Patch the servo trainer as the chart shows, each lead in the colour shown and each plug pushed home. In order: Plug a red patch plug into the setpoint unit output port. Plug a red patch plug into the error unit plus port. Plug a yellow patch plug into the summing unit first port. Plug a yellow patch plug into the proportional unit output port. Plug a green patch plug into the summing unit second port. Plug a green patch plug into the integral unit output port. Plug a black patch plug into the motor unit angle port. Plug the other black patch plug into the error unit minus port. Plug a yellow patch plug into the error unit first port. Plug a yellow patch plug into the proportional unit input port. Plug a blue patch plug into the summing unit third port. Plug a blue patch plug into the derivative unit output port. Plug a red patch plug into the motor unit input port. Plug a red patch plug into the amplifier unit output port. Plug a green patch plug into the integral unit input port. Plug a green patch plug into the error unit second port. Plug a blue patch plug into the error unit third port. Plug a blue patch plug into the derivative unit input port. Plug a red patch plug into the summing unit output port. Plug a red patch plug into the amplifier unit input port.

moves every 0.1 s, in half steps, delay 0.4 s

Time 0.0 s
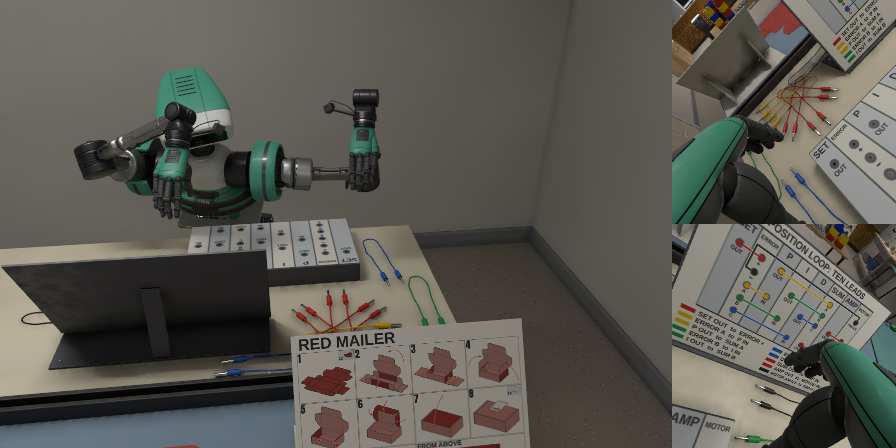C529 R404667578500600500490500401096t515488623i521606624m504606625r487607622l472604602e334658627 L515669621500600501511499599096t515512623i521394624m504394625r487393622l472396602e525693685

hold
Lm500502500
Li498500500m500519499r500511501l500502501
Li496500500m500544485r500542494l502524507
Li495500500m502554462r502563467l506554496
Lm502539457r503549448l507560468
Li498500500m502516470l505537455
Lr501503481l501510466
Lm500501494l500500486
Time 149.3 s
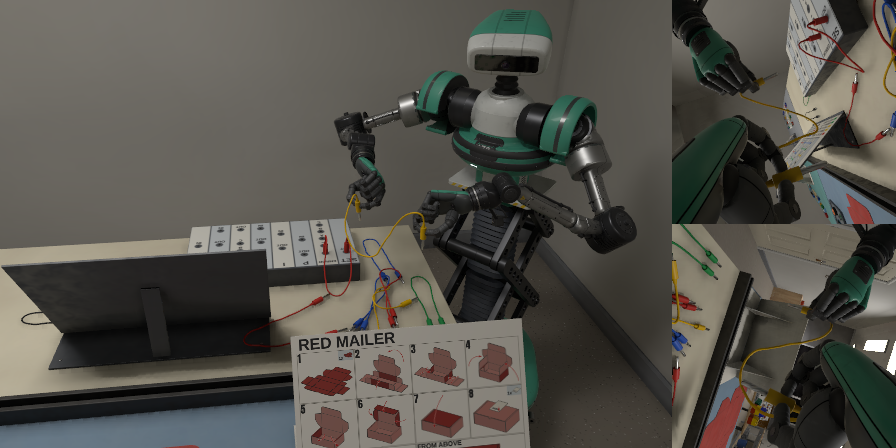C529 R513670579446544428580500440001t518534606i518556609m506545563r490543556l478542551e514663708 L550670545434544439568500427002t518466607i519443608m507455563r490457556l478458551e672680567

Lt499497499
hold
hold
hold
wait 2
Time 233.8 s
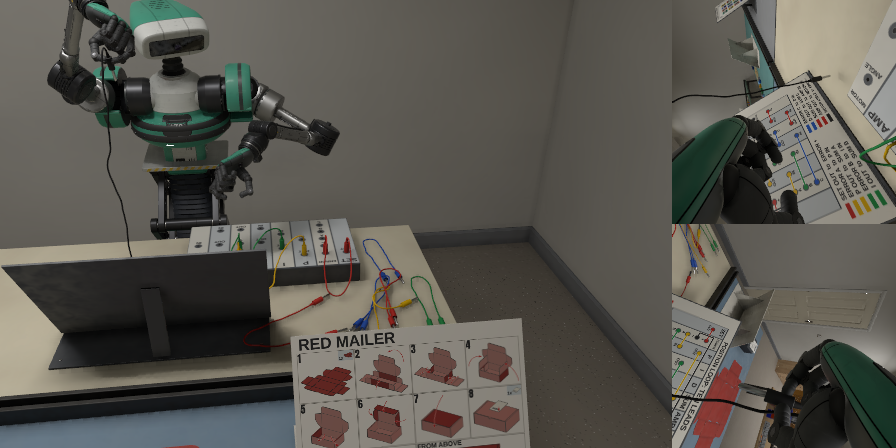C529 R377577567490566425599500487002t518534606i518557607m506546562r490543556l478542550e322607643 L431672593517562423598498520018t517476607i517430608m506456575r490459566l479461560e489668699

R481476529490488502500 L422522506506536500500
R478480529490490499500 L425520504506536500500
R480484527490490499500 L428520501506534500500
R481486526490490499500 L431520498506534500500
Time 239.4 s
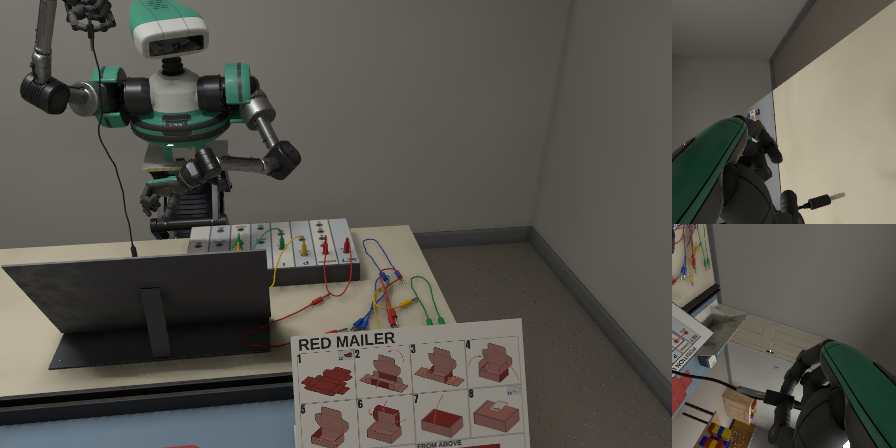C529 R363564585511544411599500512002t517534606i520557608m506546562r490543556l478542550e304614641 L378688594457572445579500439018t517476607i517430608m506456575r490459566l479461560e459675669

hold
hold
hold
L497502497496494502500t500501500i500499500
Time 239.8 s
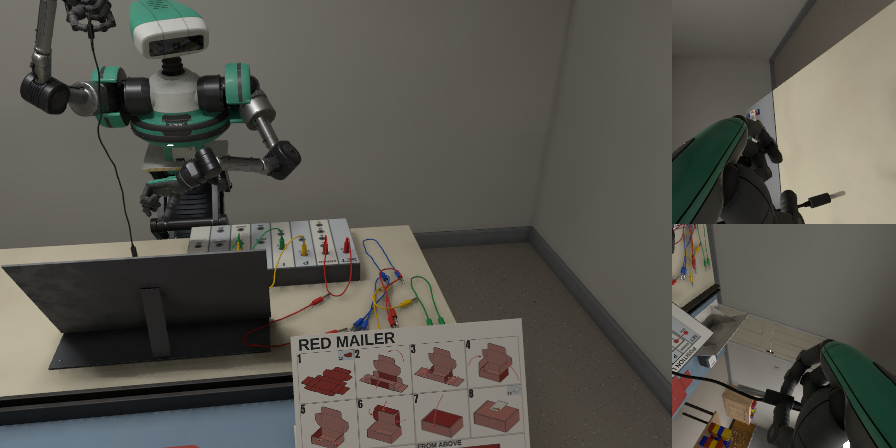C529 R363564585511544411599500512002t518534607i520557607m506546562r490543556l478542550e304614641 L378688594457572445579500439018t517476607i517430608m506456575r490459566l479461560e459675669

L493504493493486502500t499506500i499494500
L486506489487476502500
L483508486483470503500
L481508485482468505500
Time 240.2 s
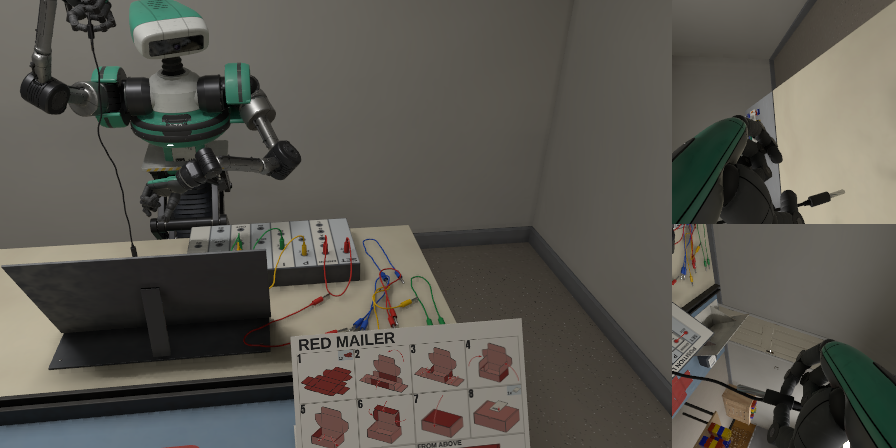C529 R363564585511544411599500512002t518534607i520557607m506546562r490543556l478542550e304614641 L378688594457572445579500439018t517476607i517430608m506456575r490459566l479461560e459675669

L481508485482468505500
L480508484482468505500
L481508482482468505500
L480508484482468505500
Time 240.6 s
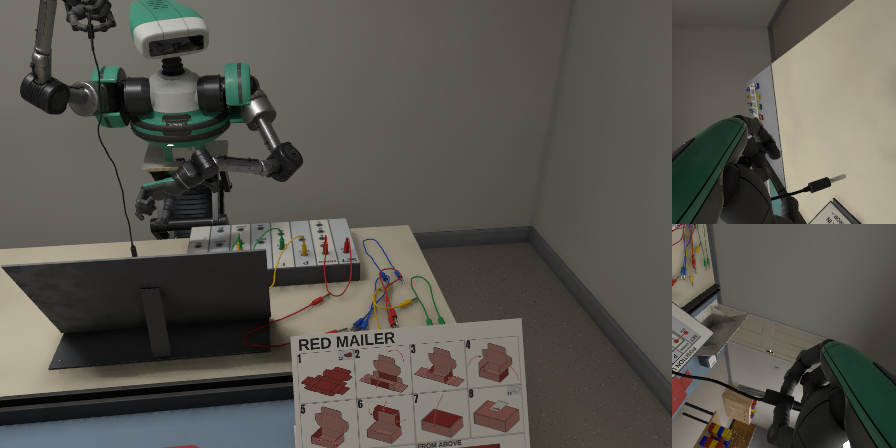C529 R363564585511544411599500512002t518534607i520557607m506546562r490543556l478542550e304614641 L375689590469564429590496457027t516482607i516424608m506456575r490459566l479461560e461679673

L480506484480468503500
L483506486483474503500
L488504492489480503500
L494502497
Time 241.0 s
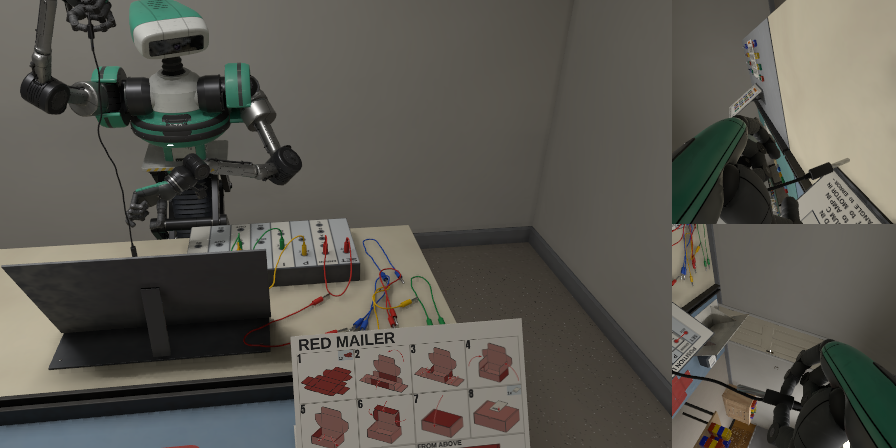C529 R363564585511544411599500512002t518534607i520557607m506546562r490543556l478542550e304614641 L372691586483555418597495477027t516482607i516424608m506456575r490459566l479461560e459682675

L497500500497496500500
hold
hold
L501512496t501497500i501503500
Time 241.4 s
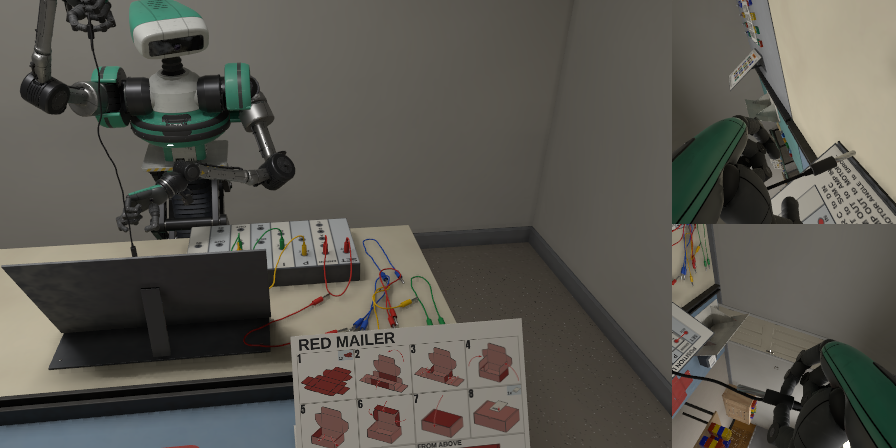C529 R363564585511544411599500512002t518534607i520557607m506546562r490543556l478542550e304614641 L369691583497546411600496494027t516482607i516424608m506456575r490459566l479461560e454688677

L500524492500500503500t500497499i500503499m500500499
L498538487t501492498i501508497m500500497r500500497l500500498
L495546485500500503500t500500499i500501500m500501500r501500500l501500500
L497542486500500503500t501496499i501505499m500500499r500500499l500500499
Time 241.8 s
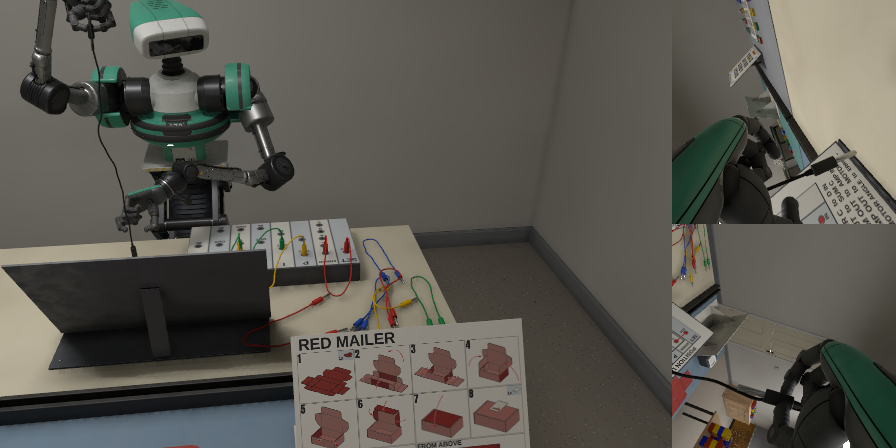C529 R363564585511544411599500512002t518534607i520557607m506546562r490543556l478542550e304614641 L369691583497545411600496495027t516482607i516424608m506456575r490459566l479461560e453689678

L498530490t500503501i500498501m500500501r500500501l500500501
L498516496t500501501i500501500
Li499497501
hold
